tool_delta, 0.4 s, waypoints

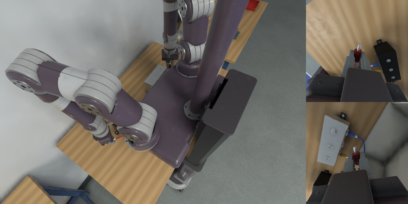R 56 781 721, 1 100 -3, 100 -1 2, 16. L -259 781 253, 4 100 -2, -36 3 93, 16. Base. Camera 968, -6 86 51, 100 6 0

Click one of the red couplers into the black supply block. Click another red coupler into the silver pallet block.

R468480581498496449484 L408563579505499552484 B500500500
